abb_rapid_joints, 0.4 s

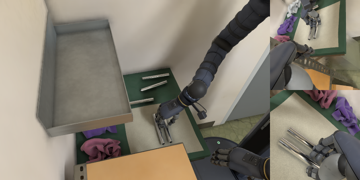R joints 4 23 -41 104 -9 -66 52, 446 -127 21, 0 0 -100, 100 -6 0, 18, tips 16 31 124, 21 65 125, 4 64 125, -13 64 121, -28 61 109. L joints 49 66 -89 130 47 -37 9, 339 152 143, 0 0 -100, -45 89 0, 96, tips 15 12 123, 21 -106 124, 4 -106 125, -13 -107 122, -28 -104 102. Torso joints 915. Camera 713 286 818, -18 -62 -76, -96 28 -1
T_ROB_R: MoveAbsJ [3.9,22.6,-40.7,103.5,-8.8,-66.2,51.7], vmax, fine, tool0;
T_ROB_R: g_MoveTo 18.3;
T_ROB_R: Set_thumb [15.6,31.4,124.0];
T_ROB_R: Set_index [21.1,65.1,125.3];
T_ROB_R: Set_middle [4.0,64.4,125.3];
T_ROB_R: Set_ring [-12.9,63.7,121.5];
T_ROB_R: Set_little [-27.6,61.2,109.2];
T_ROB_L: MoveAbsJ [48.8,66.5,-88.7,130.0,46.8,-37.0,9.4], vmax, fine, tool0;
T_ROB_L: g_MoveTo 96.0;
T_ROB_L: Set_thumb [15.0,12.0,123.1];
T_ROB_L: Set_index [21.1,-105.6,124.2];
T_ROB_L: Set_middle [4.0,-106.2,125.3];
T_ROB_L: Set_ring [-12.5,-106.9,121.5];
T_ROB_L: Set_little [-28.1,-104.4,102.2];
Set_torso [914.9];

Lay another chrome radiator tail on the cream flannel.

T_ROB_R: MoveAbsJ [3.9,22.7,-40.6,104.0,-8.6,-66.7,51.5], vmax, fine, tool0;
T_ROB_R: g_MoveTo 20.4;
T_ROB_R: Set_thumb [15.7,30.1,124.1];
T_ROB_R: Set_index [21.1,65.0,125.3];
T_ROB_R: Set_middle [4.1,66.0,125.4];
T_ROB_R: Set_ring [-12.9,64.1,121.4];
T_ROB_R: Set_little [-27.6,61.5,109.2];
